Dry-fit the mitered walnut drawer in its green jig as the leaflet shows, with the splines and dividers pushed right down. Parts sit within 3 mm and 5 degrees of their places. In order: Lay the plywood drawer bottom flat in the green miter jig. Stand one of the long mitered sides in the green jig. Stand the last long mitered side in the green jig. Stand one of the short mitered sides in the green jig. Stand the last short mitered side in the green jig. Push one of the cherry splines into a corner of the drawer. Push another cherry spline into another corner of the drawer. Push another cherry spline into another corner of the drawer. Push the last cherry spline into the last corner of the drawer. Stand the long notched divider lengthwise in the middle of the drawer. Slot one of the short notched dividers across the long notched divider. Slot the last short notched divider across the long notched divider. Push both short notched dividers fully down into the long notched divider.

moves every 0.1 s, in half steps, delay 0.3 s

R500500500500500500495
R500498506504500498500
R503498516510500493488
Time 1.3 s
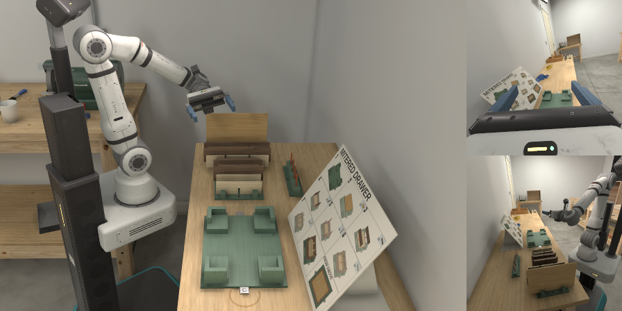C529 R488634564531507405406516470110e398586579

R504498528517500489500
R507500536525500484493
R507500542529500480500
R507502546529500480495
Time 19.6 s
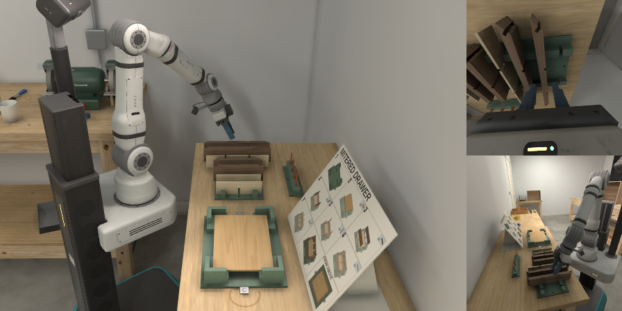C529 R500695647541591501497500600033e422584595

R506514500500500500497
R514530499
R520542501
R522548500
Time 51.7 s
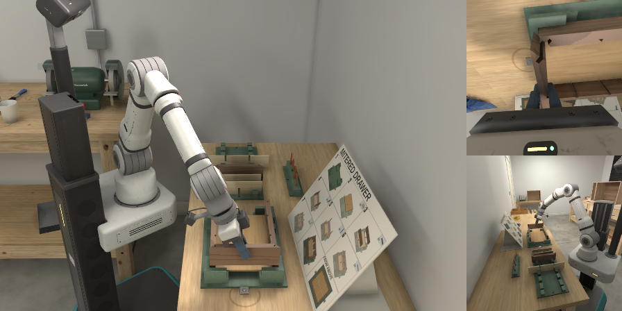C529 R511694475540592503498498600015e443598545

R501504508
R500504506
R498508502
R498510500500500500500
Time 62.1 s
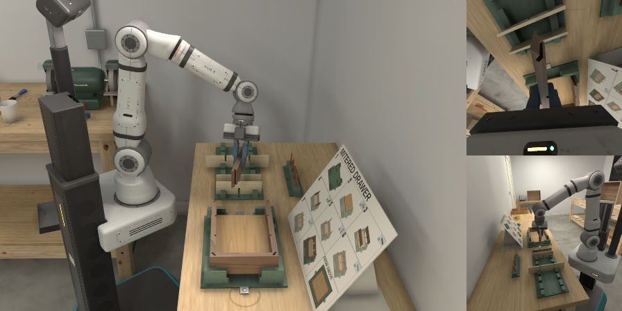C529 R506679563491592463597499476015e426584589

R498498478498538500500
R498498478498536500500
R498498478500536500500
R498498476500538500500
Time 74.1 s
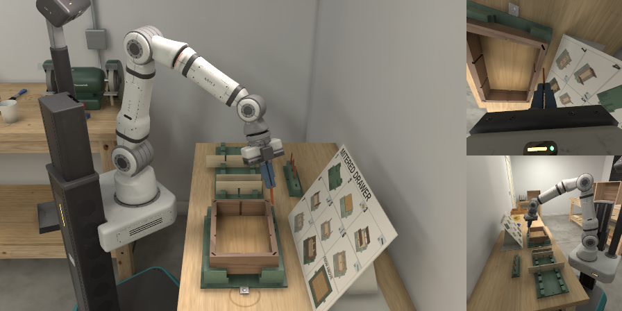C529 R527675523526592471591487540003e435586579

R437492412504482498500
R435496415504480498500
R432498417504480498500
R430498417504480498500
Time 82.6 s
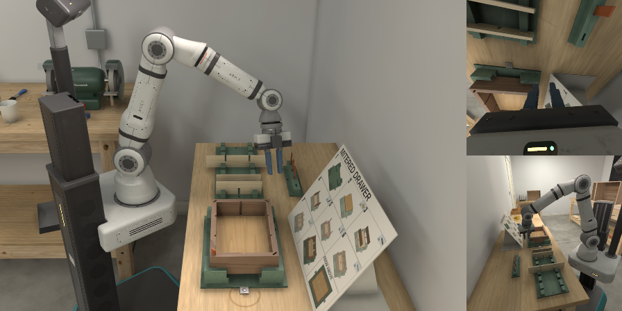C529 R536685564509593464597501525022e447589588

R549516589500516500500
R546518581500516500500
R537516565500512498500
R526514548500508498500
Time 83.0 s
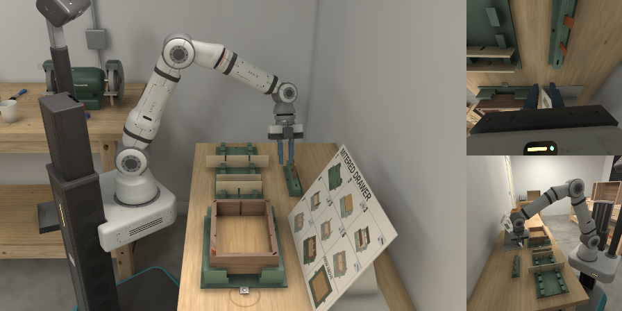C529 R547688584504593463599501512022e460595595

R512508525
hold
R500500500
hold
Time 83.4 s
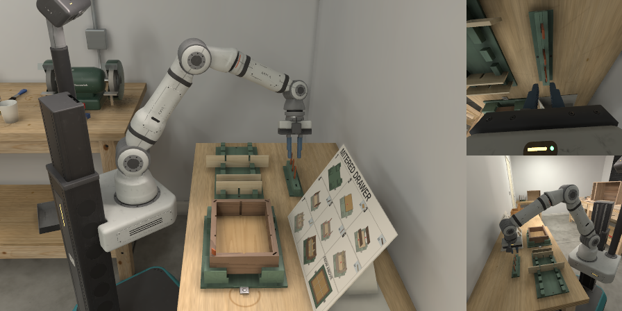C529 R555691598501592462600501503022e470601601

R500504498500500500497
R499518492
R501534484500500500495
R501542482
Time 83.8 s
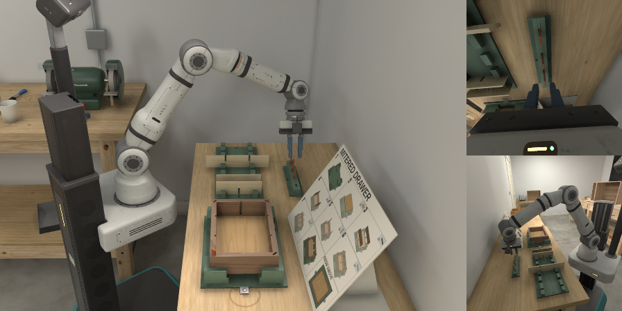C529 R556692599501593462600500503022e471602602

R501540484
R499524490
hold
hold
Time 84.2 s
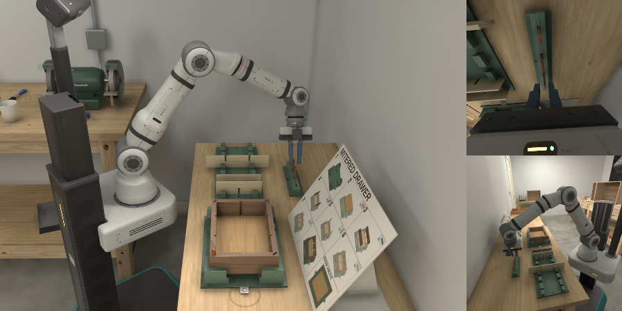C529 R556698597500593462600501503016e473603601

R500498500500502500484
hold
hold
R500500500
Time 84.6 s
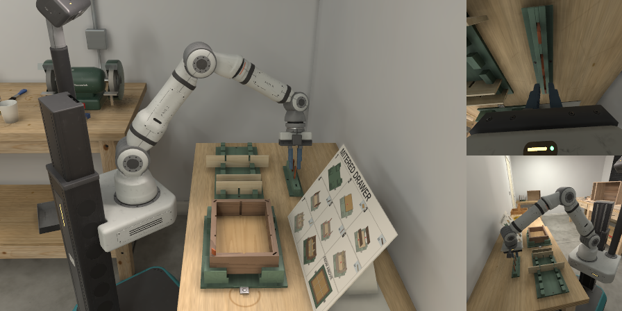C529 R556701595501593462600500503016e474603601

hold
hold
hold
hold
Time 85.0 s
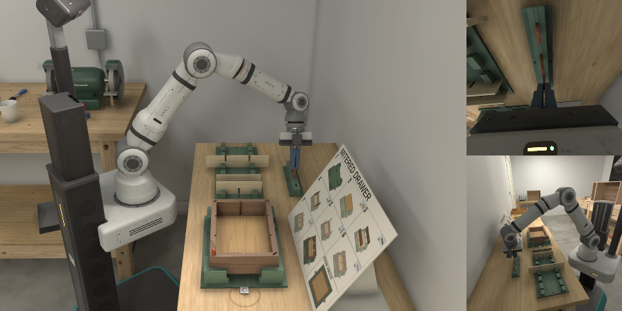C529 R556701595500593462600501502003e474604601

R500478500
R498452498
R491430493
R483424481502504502500
R467438454502510504500
R454456427500516506500
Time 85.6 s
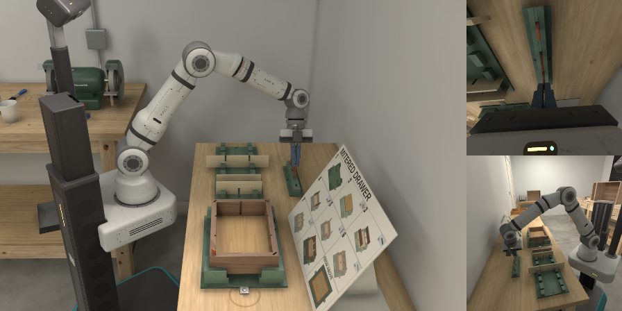C529 R556696595500593462600500502003e472602600

R451470409500518506500
R455476405502520506500
R458480401502520506500
R464482400503520508500
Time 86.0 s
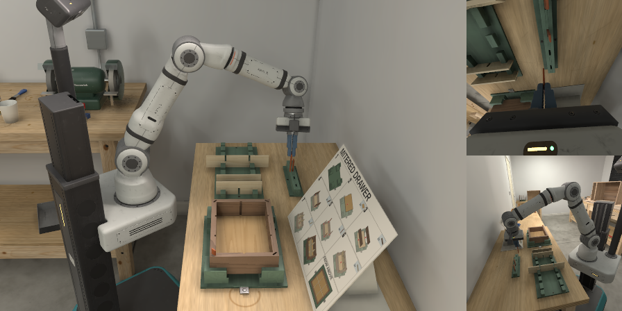C529 R550683586496593463600503495003e465597596

R468482400503518508500
R470484400502518506500
R472486398502520506500
R474486398502520506500
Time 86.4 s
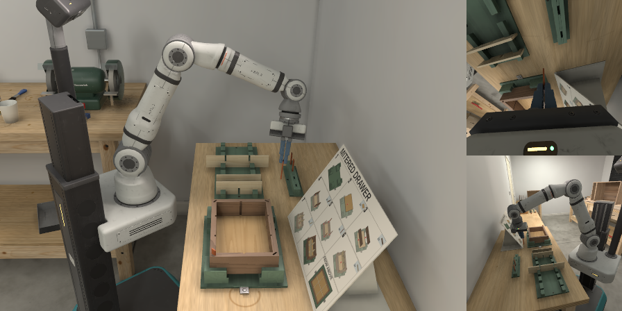C529 R541679565487593467598507481003e460594588

R478488397502518506500
R478488397502518504500
R480490397502520504500
R482492397502518506500
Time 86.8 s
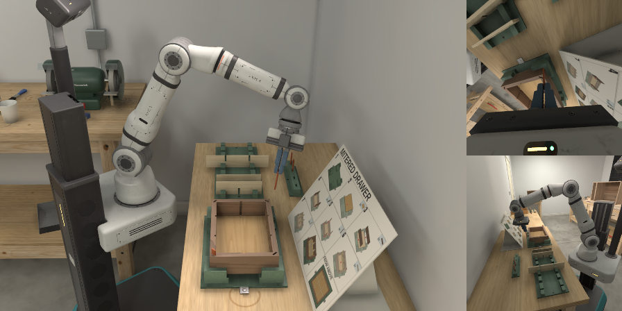C529 R535676544478593472594512468003e460595579

R484492397502518506500
R488494397502518506500
R490494394502518504500
R492498396504518504500
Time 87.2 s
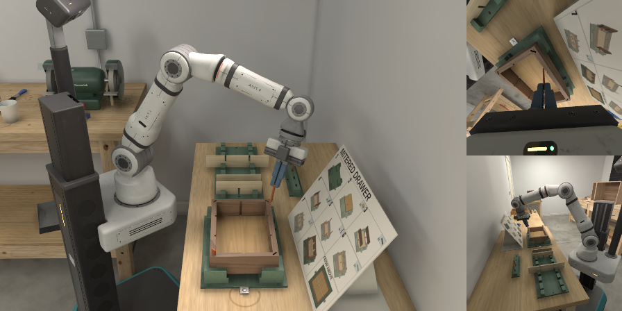C529 R531673522471593478588516455003e463598569

R496500396504518504500
R502502398504518504500
R511506401502516504500
R514512413502514504500
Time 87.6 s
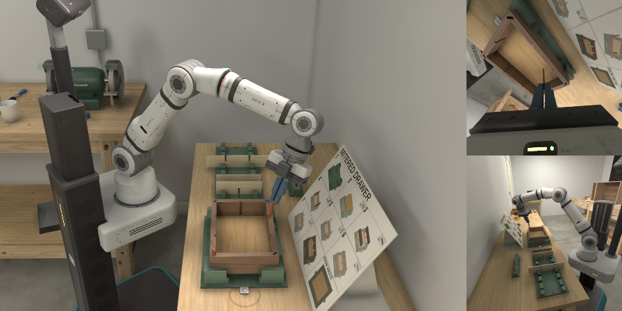C529 R529672499466593485581521444003e469606556

R510528443502510502500
R506538475
R502524496
R502508500
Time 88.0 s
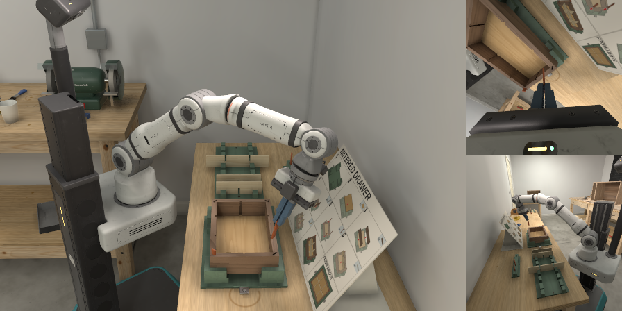C529 R530674479462592492572525436003e479624540

R500500500
hold
R500500500
R500504500
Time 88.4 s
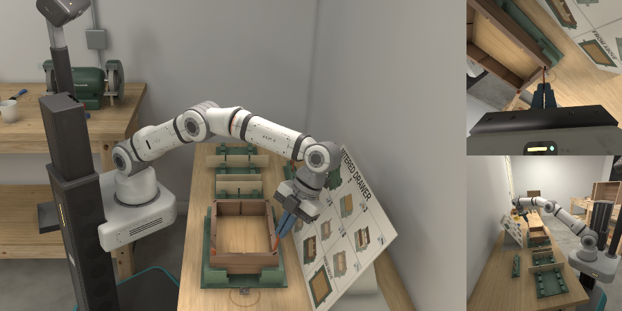C529 R531679475462592493571525434003e480628537

R500508500
R500510502
R502510502
R500508500
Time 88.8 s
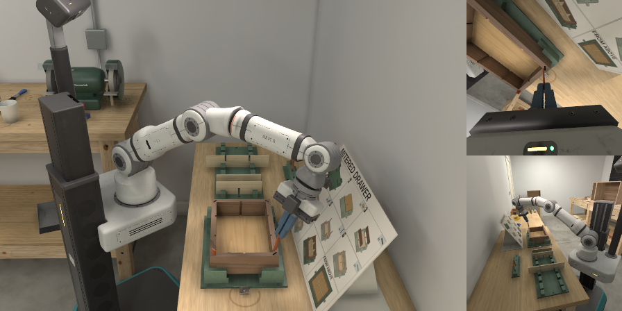C529 R531679475462592493571525435003e480628537

R500506498
R500502498498500500500
R500502496498500502500
R500504496498500502500
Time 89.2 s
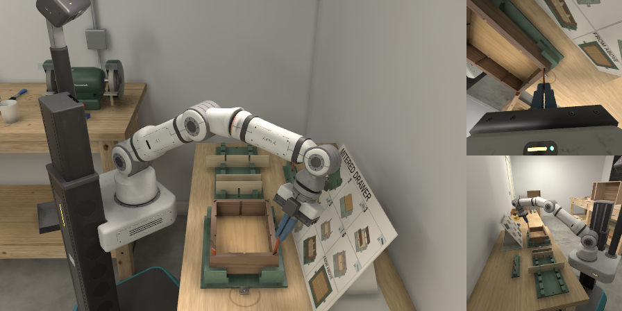C529 R531681476462592493571525435003e480628537

R500502496498500502500
R500500500494500500500
R498502504488500497500
R499502508486500495500
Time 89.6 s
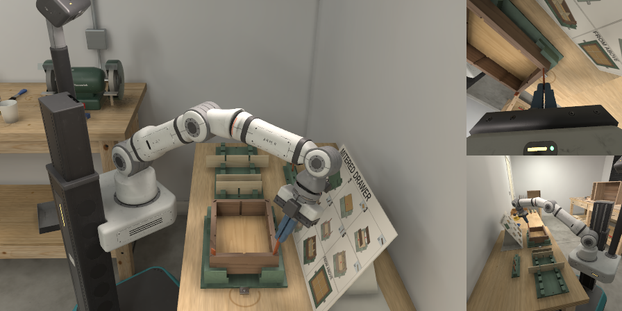C529 R531682475461592492571525434003e481628537

R497502508486500495500
R498504506487500493500
R496504506489500491500
R494504506491500491500
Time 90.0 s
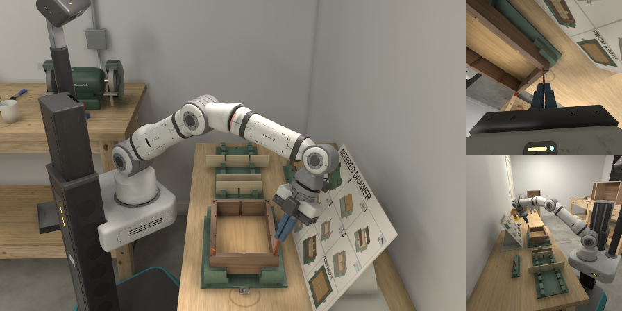C529 R531682476462592486571519433003e479623540

R494506506491500491500
R496508504491500493500
R496510504493500492500
R496510504495500492500
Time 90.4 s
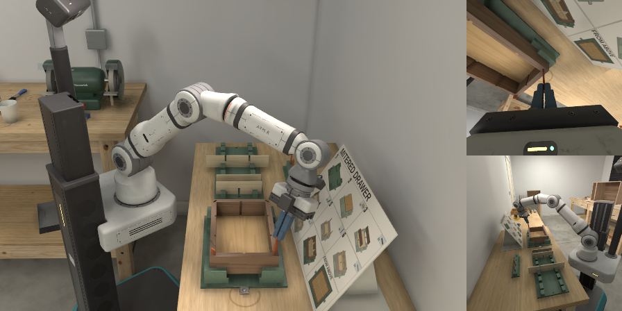C529 R530682477468592478572509431003e474616545

hold
hold
R500506500
R500506500
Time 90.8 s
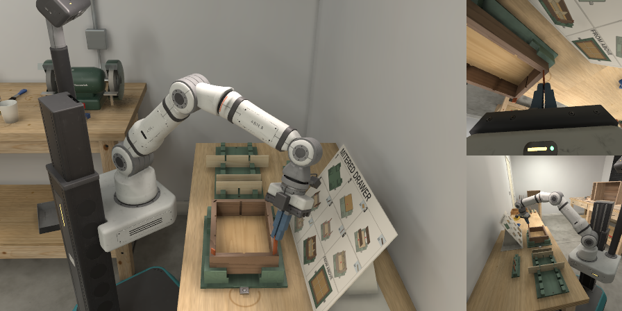C529 R529683478473592473572501431003e471611548

hold
R500508500
R500518500
R500528500
R500532498
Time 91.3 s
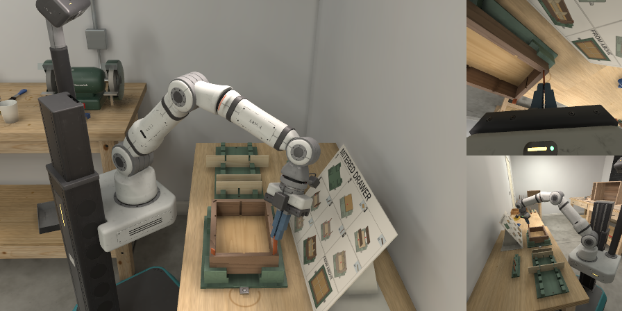C529 R529684478474592473572500431003e470611548

R500532498
R500532500
R500534500
R500534500
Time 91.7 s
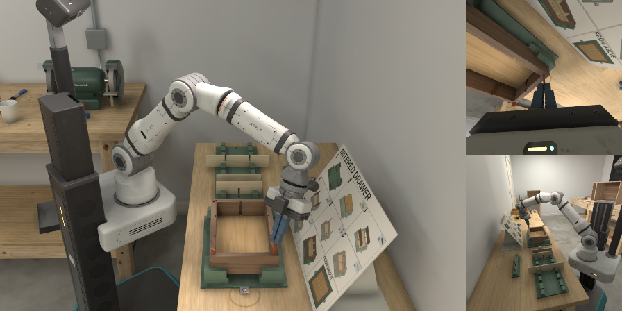C529 R529687478473592473573500431003e471611548

R500530500
R500526500
R500520500
R500518500
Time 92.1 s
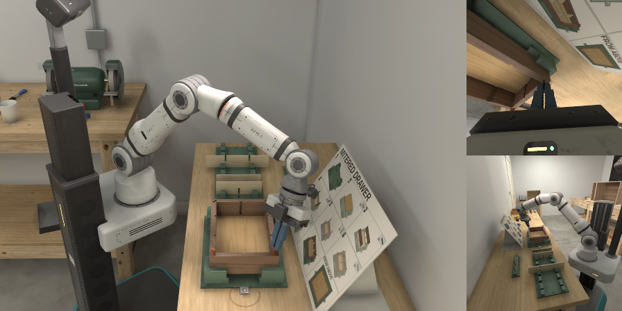C529 R529693478473592473573500431003e472612547

hold
hold
R500510500
R500504500502500500513
R500502500
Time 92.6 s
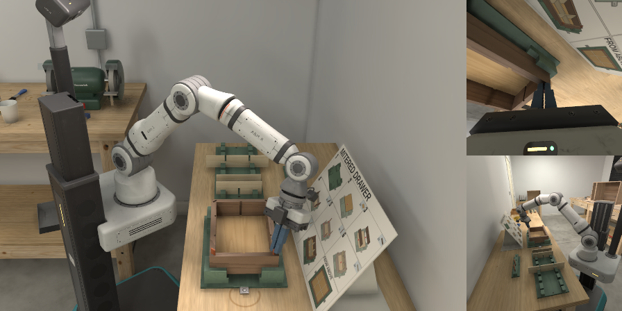C529 R529695478474592472573500431003e472613547

hold
hold
hold
hold
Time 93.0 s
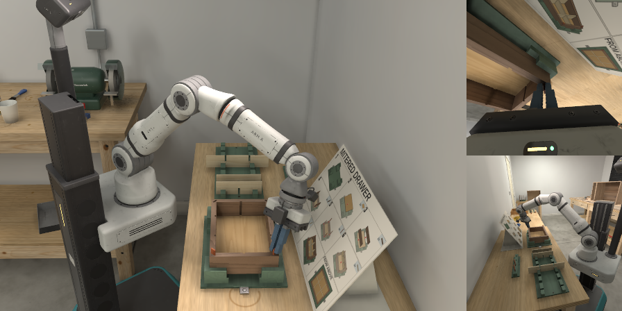C529 R529695479474592472573500431010e472613547

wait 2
R498476500
R500454504
R506446530500494498500
R513454561500488498503
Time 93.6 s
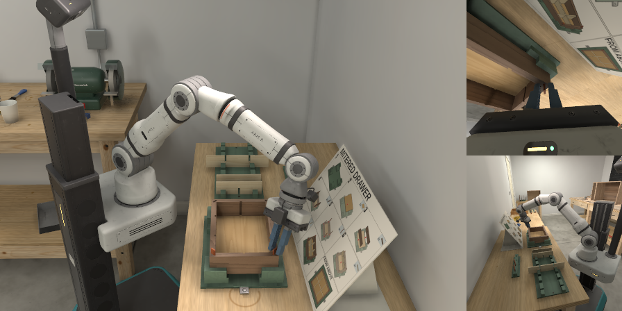C529 R529695479474593473573501431016e472613547

R519462587498484496500
R519474597498482496500
R522486603500482496500
R522490605500482496500
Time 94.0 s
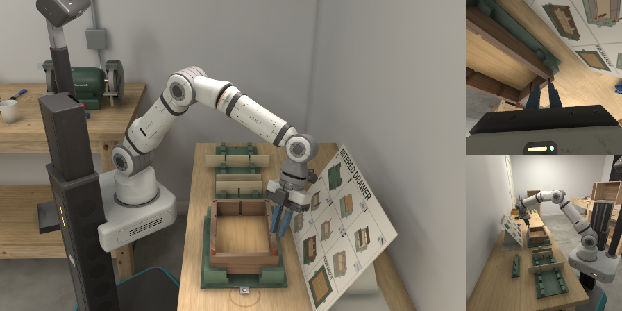C529 R531684487476593471576499435016e469608552

R522492605500482498500
R522494603500480498500
R522498603500480498500
R522500605498482498503
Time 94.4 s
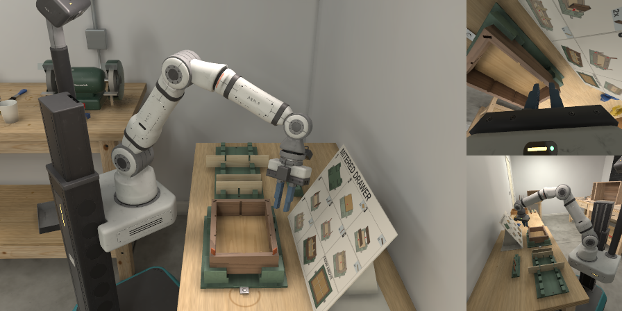C529 R535681509483593467584496446019e464600565

R522502605498482498500
R522504605500482500500
R520504603500484500500
R522504603500484500500
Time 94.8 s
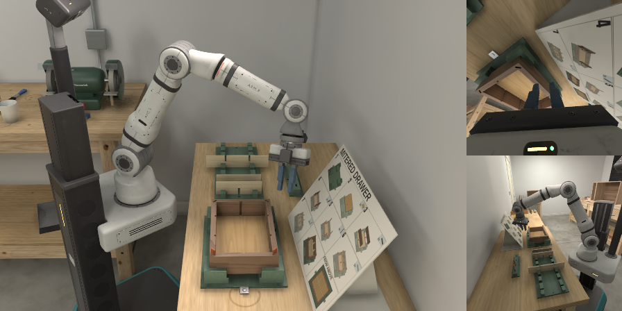C529 R540680531489593464591494459022e461596575

R522506605498482500500
R522508605498482502500
R522510605500482502500
R522512603500484502500
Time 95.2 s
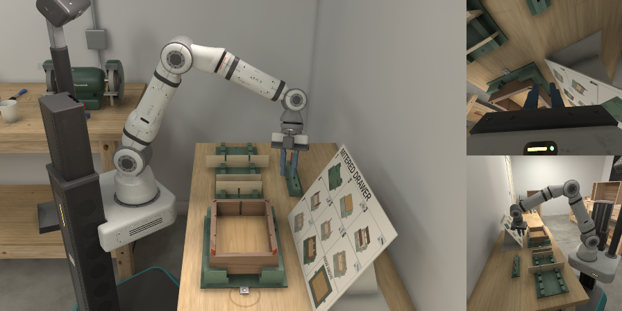C529 R544681553494592462595494471022e460594583

R520514603500484502500
R520516605500484504500
R520516603500484504500
R520520603498484504500
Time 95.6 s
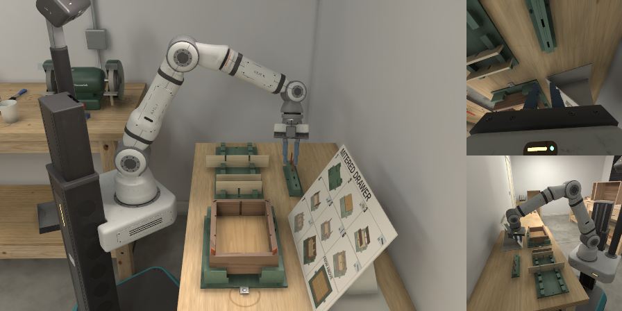C529 R549684578498592460599495485022e463596594

R519522597498486504500
R517524589500488504500
R513524571502490504500
R510520551500492504500
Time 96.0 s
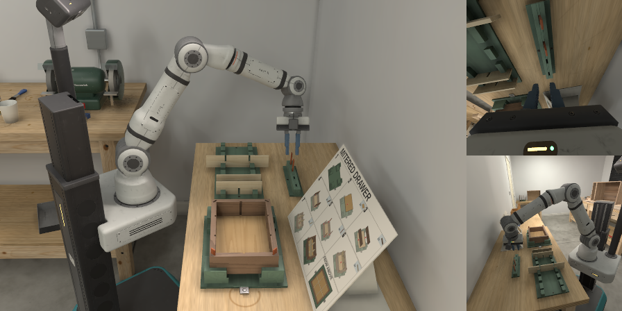C529 R553687598500591459600498495022e467599600

R506512526
hold
R498498500
hold
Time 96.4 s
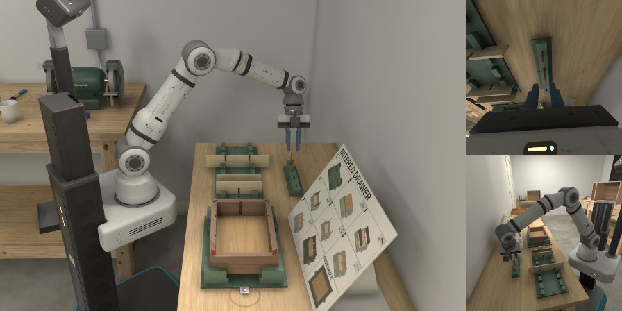C529 R556692612500591458600501502022e473604608

R500500500
hold
hold
R500500498
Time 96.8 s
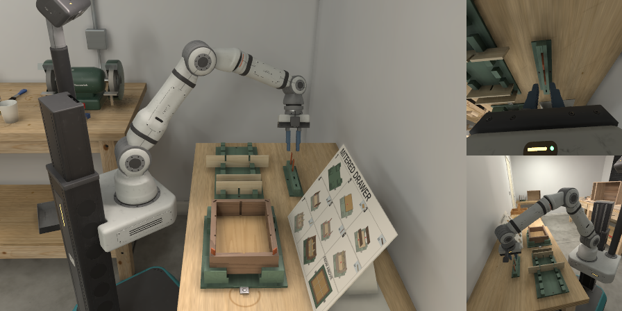C529 R556692612500591459600501502022e473604608

hold
hold
hold
R499518492502500500497
R501536484502500500494
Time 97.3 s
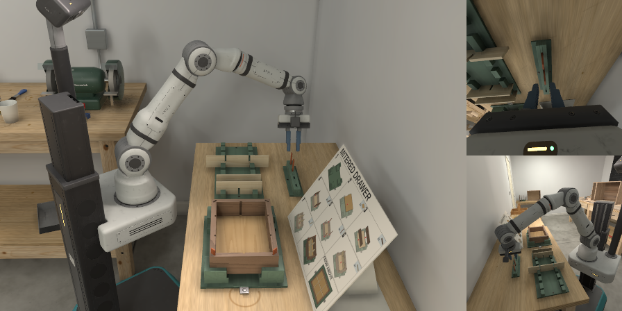C529 R556692612500591459600501502022e473604608

R500544478500500500500
R501538482
R499522488
R500508496
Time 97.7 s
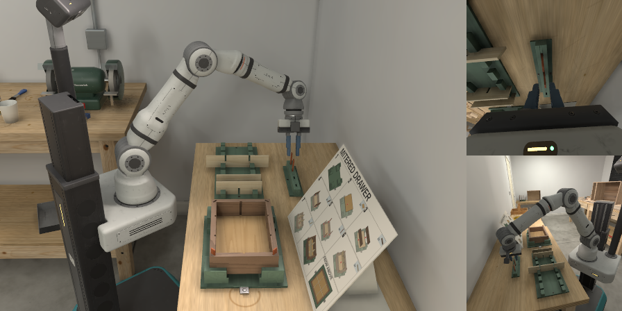C529 R556697609500591459600501502016e474605608

hold
R500500502500500500484
hold
hold
hold
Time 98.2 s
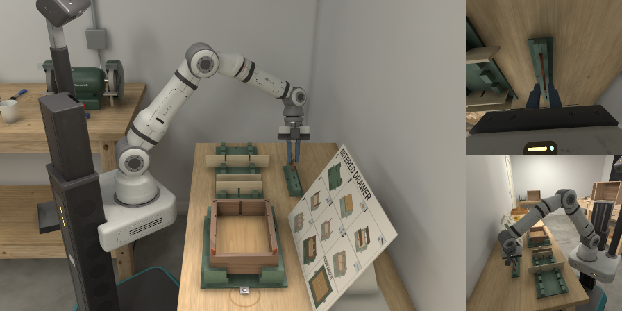C529 R556701607500591459600501502016e475606607

hold
hold
hold
hold
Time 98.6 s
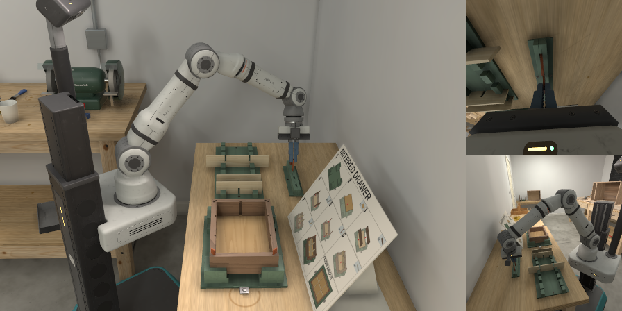C529 R556701607500591459600501502003e475606607

hold
hold
R498498500
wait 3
R500478500
R498454500
R494432496
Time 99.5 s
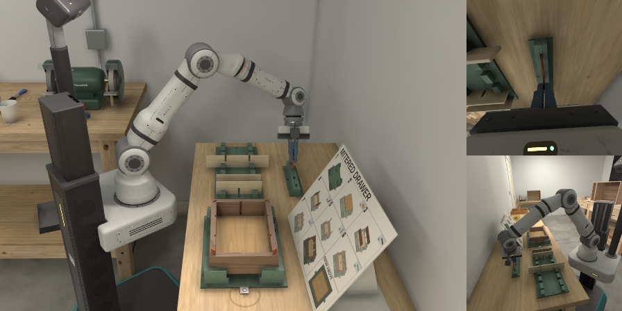C529 R555701608500591459600501502003e475606607

R487424489500504498500
R465434466500512496500
R442452444502518494500
R429466431502522494500
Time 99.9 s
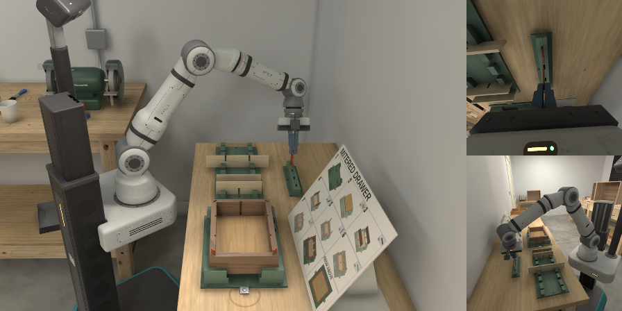C529 R555691607500591459600501502003e472603606

R427472429502524494500
R429476429502524494500
R427478429500524494500
R427480429499524492500
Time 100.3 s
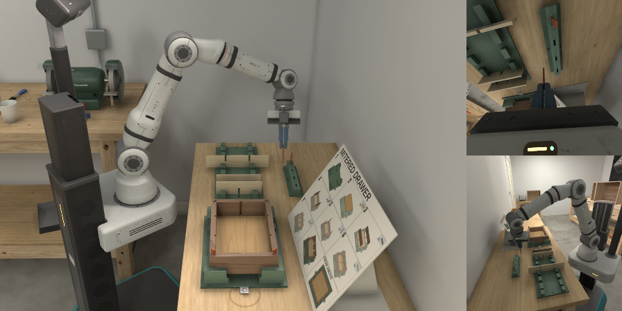C529 R543681595499592460599496488003e460595600

R427482429499524492500
R424484427500524494500
R424486427500524494500
R427488429498524494500
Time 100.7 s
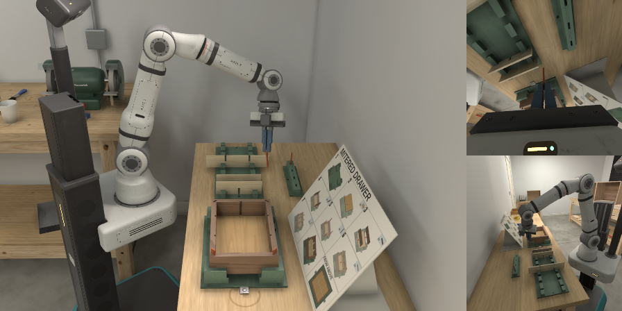C529 R527676580497592461595490471003e444588593

R427488429497524492500
R427490429497524492500
R424492427498524494500
R424496427498524494500
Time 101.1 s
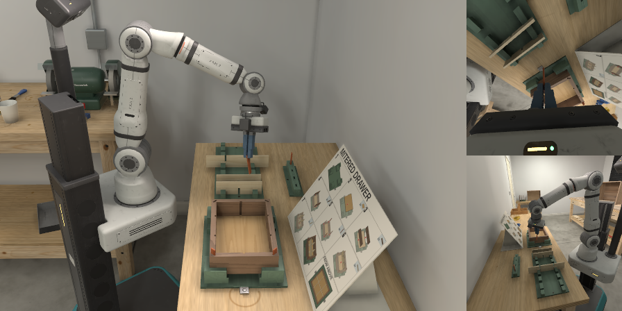C529 R511674565495592461588486455003e429585589

R427500429496524494500
R431504433496522494500
R439512440496520494500
R461526461
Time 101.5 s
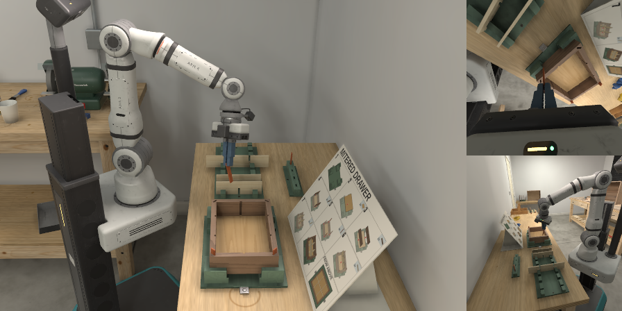C529 R495672549494592461578480440003e415584589

R485536485498504500500
R500526498500502500500
R502510500
hold
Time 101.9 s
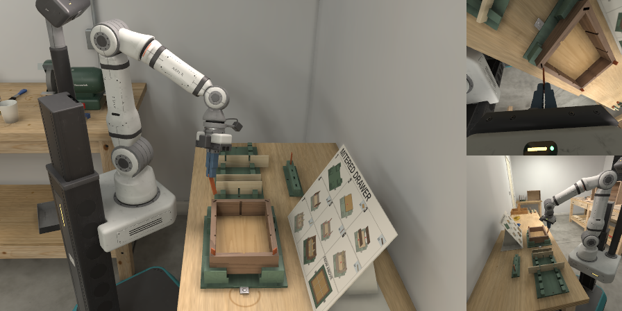C529 R484676539492591460570477432003e409584591

hold
hold
hold
R500502500
R500506500
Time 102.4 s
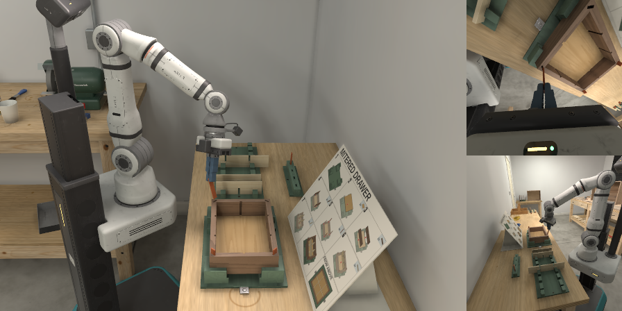C529 R485679539492591460569477432003e410584591

R500508500
R502510500
R502510500
R500508500
R498504500498500500500
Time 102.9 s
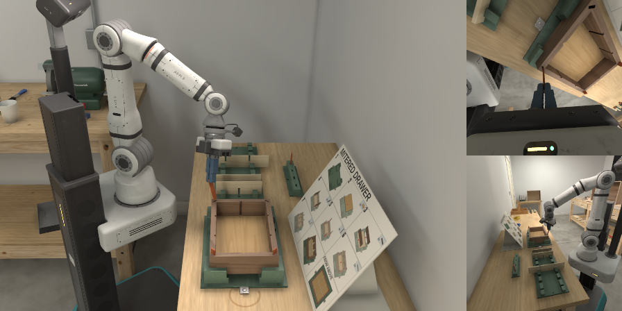C529 R485680539492591460569477432003e411584591

hold
R496502500498500502500
hold
R498500500500500506500
